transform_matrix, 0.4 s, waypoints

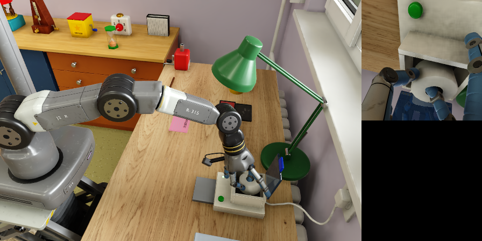R 640 87 89, 36 -16 -92, 58 81 9, 14, tips 0 -13 123, 75 0 122, 0 14 123, -75 0 122. Camera 546 -418 751, -15 74 -66, 98 19 0
matrix: -0.729 0.581 0.363 0.640 0.565 0.809 -0.160 0.087 -0.387 0.088 -0.918 0.089; gripper: 0.014; thumb: 0.000 -0.013 0.123; index: 0.075 0.000 0.122; middle: 0.000 0.014 0.123; ring: -0.075 0.000 0.122

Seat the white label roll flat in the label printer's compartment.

matrix: -0.728 0.580 0.365 0.641 0.565 0.810 -0.160 0.087 -0.388 0.090 -0.917 0.074; gripper: 0.000; thumb: 0.000 -0.002 0.117; middle: 0.000 -0.002 0.114
